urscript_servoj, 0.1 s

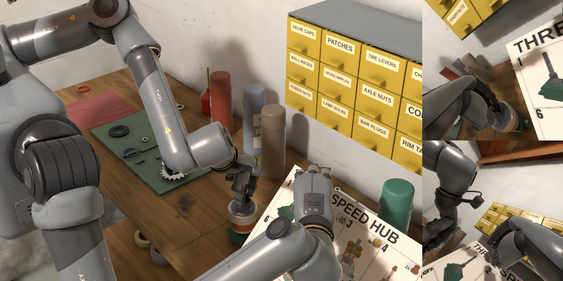R joints -10 22 41 120 109 -71 -56, 472 -359 1130, 62 55 -56, 40 39 83, 12, tips 17 32 124, 25 61 124, 6 61 124, -14 61 121. L joints 115 1 -103 92 83 -81 143, 450 -199 1032, 1 -1 -100, -88 -47 0, 18, tips 18 -30 124, 25 -62 123, 6 -66 125, -14 -42 57. Torso joints 753. Base. Camera -139 -918 1780, 48 69 -54, 80 -60 -5
servoj([-0.1820, 0.3824, 0.7105, 2.1002, 1.9023, -1.2414, -0.9816]) # right
rq_move(222) # right
set_thumb([0.017, 0.032, 0.124]) # right
set_index([0.025, 0.061, 0.124]) # right
set_middle([0.006, 0.061, 0.124]) # right
set_ring([-0.014, 0.061, 0.121]) # right
servoj([2.0112, 0.0143, -1.7958, 1.6020, 1.4505, -1.4141, 2.4883]) # left
rq_move(208) # left
set_thumb([0.018, -0.030, 0.124]) # left
set_index([0.025, -0.062, 0.123]) # left
set_middle([0.006, -0.066, 0.125]) # left
set_ring([-0.014, -0.042, 0.057]) # left
set_torso([0.753])
set_base([0.000, 0.000, 0.0000])

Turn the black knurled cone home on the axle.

servoj([-0.1836, 0.3813, 0.7111, 2.1036, 1.9033, -1.2411, -0.9808]) # right
set_thumb([0.017, 0.032, 0.123]) # right
set_index([0.025, 0.061, 0.125]) # right
set_middle([0.006, 0.061, 0.125]) # right
servoj([1.9456, -0.0391, -1.7396, 1.4948, 1.4953, -1.5566, 2.5741]) # left
rq_move(248) # left
set_thumb([0.018, -0.032, 0.123]) # left
set_middle([0.006, -0.063, 0.124]) # left
set_ring([-0.013, -0.042, 0.057]) # left
set_base([0.000, 0.000, 0.0001])
